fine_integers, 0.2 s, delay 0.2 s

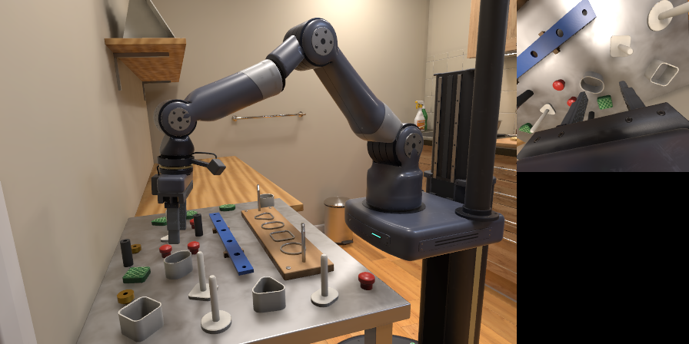R 650 99 108, 8 -2 -100, 22 97 0, 61. Base. Camera 644 725 342, -26 -95 -20, -96 27 -6
64968,9873,10782,3435,30404,-147,6111,0,0,0

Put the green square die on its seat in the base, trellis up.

73159,6197,5680,4251,29983,-323,6111,-7,17,4
